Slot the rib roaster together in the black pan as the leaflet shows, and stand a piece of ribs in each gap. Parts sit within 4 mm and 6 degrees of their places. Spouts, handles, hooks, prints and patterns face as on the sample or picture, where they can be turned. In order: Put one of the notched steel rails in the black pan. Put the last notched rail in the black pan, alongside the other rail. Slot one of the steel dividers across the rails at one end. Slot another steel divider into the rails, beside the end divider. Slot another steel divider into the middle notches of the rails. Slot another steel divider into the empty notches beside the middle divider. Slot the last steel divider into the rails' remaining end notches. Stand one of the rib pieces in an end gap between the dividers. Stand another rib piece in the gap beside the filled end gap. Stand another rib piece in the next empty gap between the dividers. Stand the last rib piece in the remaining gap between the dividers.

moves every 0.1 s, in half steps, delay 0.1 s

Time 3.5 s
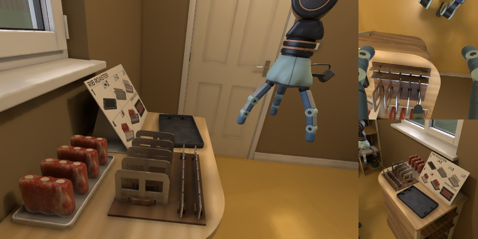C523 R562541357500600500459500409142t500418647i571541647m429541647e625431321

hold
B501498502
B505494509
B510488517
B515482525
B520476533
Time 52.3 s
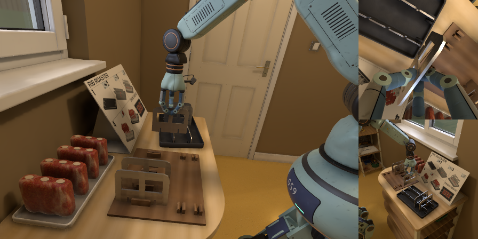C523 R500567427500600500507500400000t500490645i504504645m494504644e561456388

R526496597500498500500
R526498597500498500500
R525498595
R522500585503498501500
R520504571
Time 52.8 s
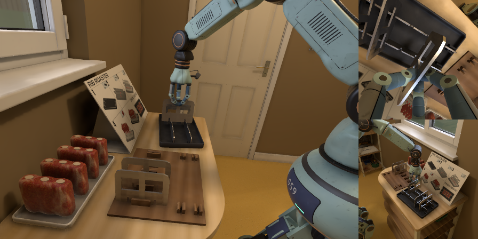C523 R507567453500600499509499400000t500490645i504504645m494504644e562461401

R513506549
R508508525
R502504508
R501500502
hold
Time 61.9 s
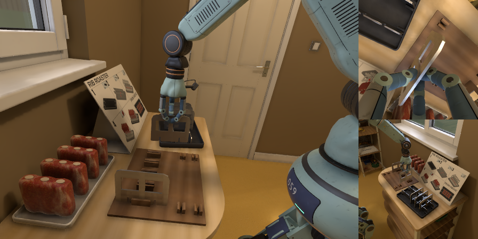C523 R501569412500600499507499400000t500491646i506504645m496504645e562453382

R528494596
R528494596502498499500
R526496592
R522498583
R520500571500498500500
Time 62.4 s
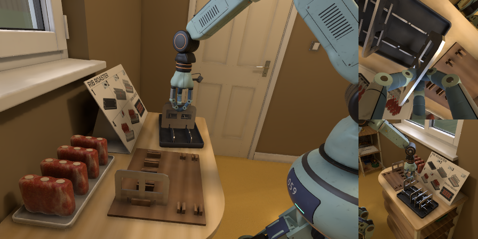C523 R508567438500600499510499400000t500491646i506504645m496504645e564456394

R513504547
R507508523
R502506508
R501500502
R500498500503500501500
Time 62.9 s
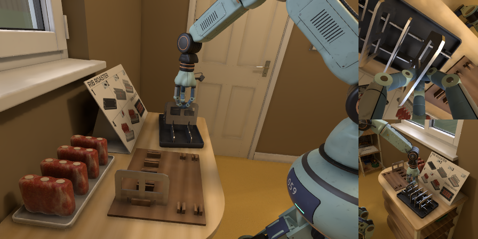C523 R511569450500600499510499401000t500491646i506504645m496504645e564459401

hold
hold
R500506500500502500500
R500516500
R500522500500502500500
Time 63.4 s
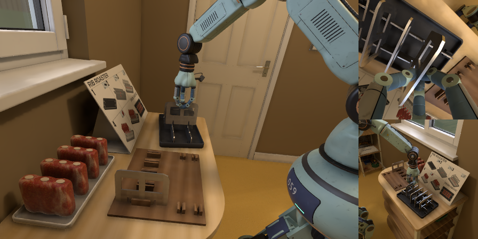C523 R511570450500600500510500400000t500491646i506504645m496504645e564459400

R500522500
R500522500
R499524498
R499524498
R500524500
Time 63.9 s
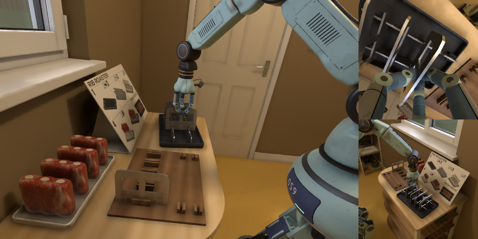C523 R511577450500600500509500400000t500491646i506504645m496504645e562463402

R500524500
R500520500
R500510500
hold
hold
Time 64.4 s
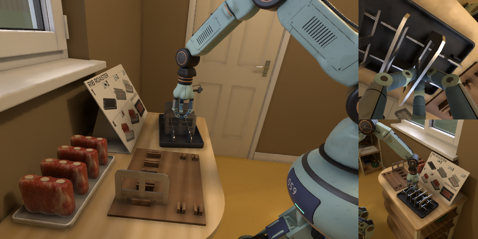C523 R511582450500600500509500400000t500491646i506504645m496504645e560465403

R500502500t500515492i483489488m517489487
Rt500500501i499500500m501500500
Rt500498500i502501500m498501500
Rt500496500i503502500m497502500
Rt500491499i508504500m490505500
Rt500490499i508503500m490504500
Rt500494500i507503501
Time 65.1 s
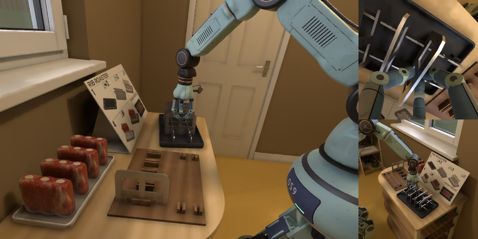C523 R511582450500600500509500400012t500484646i511508646m490508646e560465404

Ri505502501
R500492500
R500476500m499500500
R500466500
R500464500
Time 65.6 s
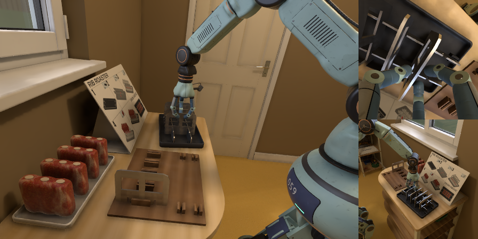C523 R511579450500600500509500400024t500480646i517510646m484510646e561464403

R499470489
R493478472
R487486448
R480486425500502500500
R478488411
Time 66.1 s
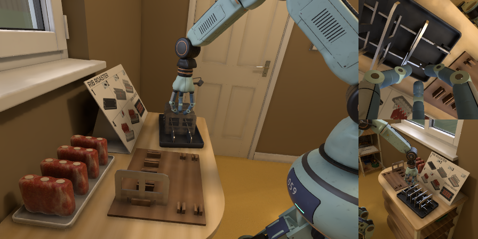C523 R509573442500600500509500400024t500480646i517510646m483510646e563459398

R476490403
R477490400498502501500
R476490403
R477492404499502498500
R478494402499504498500
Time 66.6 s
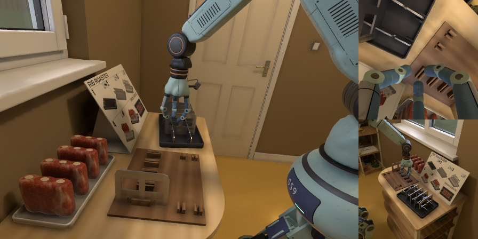C523 R502570415499600500507500400024t500480646i517510646m483510646e563453385

R474496399498508501500
R475498401498512501500
R476502403498512501500
R475504405
R473506402497504499500
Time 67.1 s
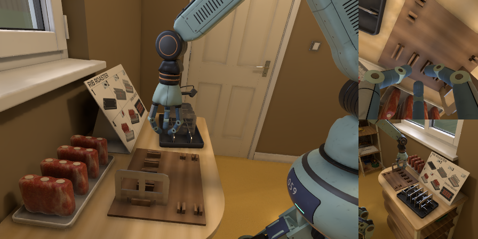C523 R495569388500600500498500400024t500480646i517510646m483510646e561452373

R473508402
R476508403500502500500
R475508401
R476510407
R478512417
